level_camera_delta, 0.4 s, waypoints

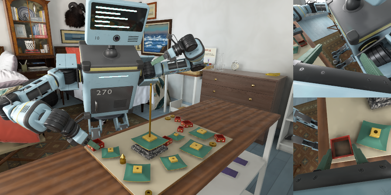R -233 446 733, 47 75 46, 69 0 -72, 54. L 47 106 1043, -86 50 13, 15 -1 99, 110. Base. Camera 477, 1 29 96, 100 -2 0

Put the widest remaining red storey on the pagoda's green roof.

R507453499500501499494 L499500500500500501500 B500500500
